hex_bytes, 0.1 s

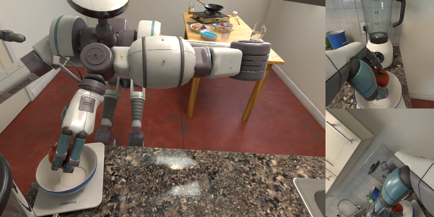R -379 185 425, 95 8 -31, -30 -11 -95, 119, tips 21 -14 152, 30 130 154, 6 130 155. L -231 408 305, -44 85 -30, -36 14 92, 55, tips 22 -19 153, 30 -94 154, 6 -95 154. Camera 1453, 3 63 77, 100 -5 0

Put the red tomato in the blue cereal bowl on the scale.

8008008008008008000008008008008008008008008008007CB8118807E6797818AA8800800800800800800800800800
